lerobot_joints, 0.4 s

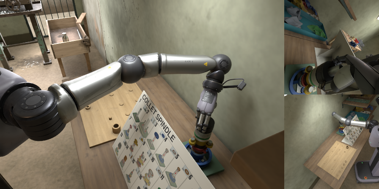R joints 94 11 -85 47 50 -107 116, 422 -487 216, -1 0 -100, -100 -3 1, 54, tips 13 6 105, 20 74 105, 5 73 105, -9 36 47. Torso joints 847. Base. Camera -101 -566 730, 66 42 -62, 53 -85 -1
{"j1.pos": 94.1, "j2.pos": 10.5, "j3.pos": -85.0, "j4.pos": 47.5, "j5.pos": 50.2, "j6.pos": -106.7, "j7.pos": 116.1, "grip.pos": 67, "thumb_x.pos": 13.2, "thumb_y.pos": 6.3, "thumb_z.pos": 104.5, "index_x.pos": 19.8, "index_y.pos": 73.7, "index_z.pos": 105.1, "middle_x.pos": 5.3, "middle_y.pos": 72.7, "middle_z.pos": 105.3, "ring_x.pos": -8.7, "ring_y.pos": 35.7, "ring_z.pos": 47.3, "t1.pos": 847.2, "forward.pos": 0.0, "left.pos": 0.0, "turn_left.pos": 0.0}

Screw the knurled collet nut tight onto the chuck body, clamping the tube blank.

{"j1.pos": 96.1, "j2.pos": -7.9, "j3.pos": -84.9, "j4.pos": 77.1, "j5.pos": 48.2, "j6.pos": -74.2, "j7.pos": 73.0, "grip.pos": 81, "thumb_x.pos": 13.3, "thumb_y.pos": 0.1, "thumb_z.pos": 104.5, "index_x.pos": 19.9, "index_y.pos": 78.7, "index_z.pos": 105.1, "middle_x.pos": 5.2, "middle_y.pos": 79.6, "middle_z.pos": 105.3, "ring_x.pos": -8.7, "ring_y.pos": 34.7, "ring_z.pos": 51.3, "t1.pos": 844.5, "forward.pos": 0.0, "left.pos": 0.0, "turn_left.pos": 0.0}
